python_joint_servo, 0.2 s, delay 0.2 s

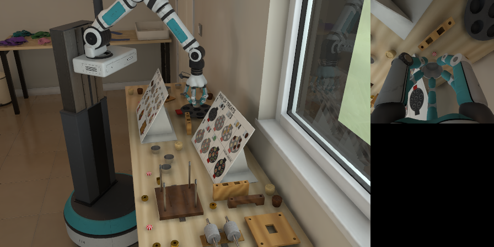R joints -7 42 98 -1 40 -19, 613 63 1039, 0 -1 -100, 90 44 0, 43, tips 0 -29 146, 28 -9 146, 17 24 147, -17 23 146, -27 -9 146. Torso joints 872. Base. Camera 1280 -1492 1773, -38 80 -46, 91 42 0
arm.servo_j([-0.116, 0.730, 1.715, -0.011, 0.694, -0.327])
arm.gripper.move(0.043)
arm.move_thumb(0.000, -0.029, 0.146)
arm.move_index(0.028, -0.009, 0.146)
arm.move_middle(0.017, 0.024, 0.147)
arm.move_ring(-0.017, 0.023, 0.146)
arm.move_little(-0.027, -0.009, 0.146)
torso.move(0.872)
base.move(0.000, 0.000, 0.000)

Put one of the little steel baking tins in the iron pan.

arm.servo_j([-0.296, 0.779, 1.680, 0.001, 0.675, -0.008])
arm.gripper.move(0.028)
arm.move_thumb(0.000, -0.025, 0.145)
arm.move_index(0.023, -0.008, 0.144)
arm.move_middle(0.013, 0.019, 0.144)
arm.move_ring(-0.012, 0.018, 0.143)
arm.move_little(-0.022, -0.007, 0.144)
